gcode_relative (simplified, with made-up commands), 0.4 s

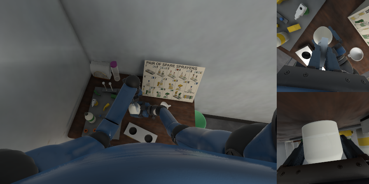R 455 -10 47, 32 82 -47, -93 36 0, 91. L 455 -13 201, 0 0 -100, 33 -94 0, 18. Base. Camera 94 -6 990, 47 -5 -88, -10 -100 0

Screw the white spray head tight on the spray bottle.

T1 G91 G1 X0.8 Y0.3 Z0.0 A0.1 B0.0 C2.0 S81.3
T2 G91 G1 X-0.4 Y-0.3 Z-0.7 A0.1 B0.0 C-33.5 S0.1
